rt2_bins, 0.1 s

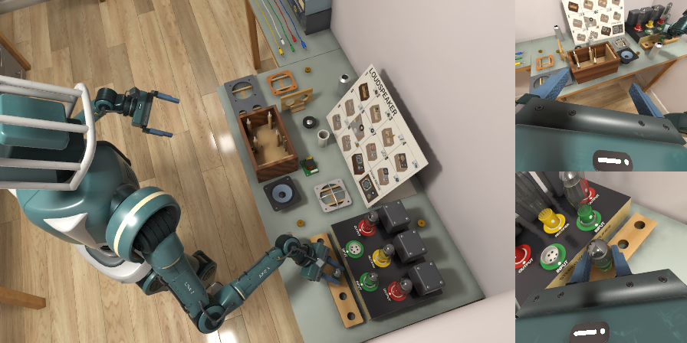R 301 -628 75, 19 -77 -60, -97 -23 0, 36. L 385 71 304, 48 -74 -48, -88 -43 -21, 110. Base. Camera 8 -662 1351, 32 32 -89, 58 -81 -9

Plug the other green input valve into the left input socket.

0 129 128 134 128 128 128 220 128 128 128 128 128 128 0 128 128 128
